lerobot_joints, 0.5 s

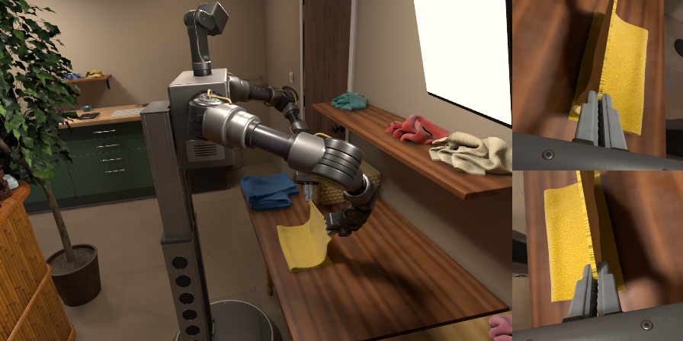R joints 79 40 -123 91 -29 25 -128, 450 -196 137, -22 60 -77, 97 10 -21, 4. L joints 75 30 -123 101 -14 4 -107, 425 53 138, -8 -69 -72, -97 -10 21, 3. Torso joints 911. Base. Camera 150 -1174 822, 5 92 -40, 100 -8 -6
{"right_j1.pos": 78.9, "right_j2.pos": 39.7, "right_j3.pos": -122.8, "right_j4.pos": 91.0, "right_j5.pos": -29.5, "right_j6.pos": 25.0, "right_j7.pos": -128.0, "right_grip.pos": 4, "left_j1.pos": 74.6, "left_j2.pos": 29.9, "left_j3.pos": -122.7, "left_j4.pos": 101.0, "left_j5.pos": -14.2, "left_j6.pos": 3.8, "left_j7.pos": -107.3, "left_grip.pos": 3, "t1.pos": 910.9, "forward.pos": 0.0, "left.pos": 0.0, "turn_left.pos": 0.0}

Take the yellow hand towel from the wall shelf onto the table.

{"right_j1.pos": 74.8, "right_j2.pos": 32.7, "right_j3.pos": -123.4, "right_j4.pos": 75.9, "right_j5.pos": -27.9, "right_j6.pos": 30.7, "right_j7.pos": -131.3, "right_grip.pos": 5, "left_j1.pos": 72.0, "left_j2.pos": 25.1, "left_j3.pos": -123.0, "left_j4.pos": 87.3, "left_j5.pos": -14.7, "left_j6.pos": 10.4, "left_j7.pos": -109.5, "left_grip.pos": 1, "t1.pos": 910.9, "forward.pos": 0.0, "left.pos": 0.0, "turn_left.pos": 0.0}
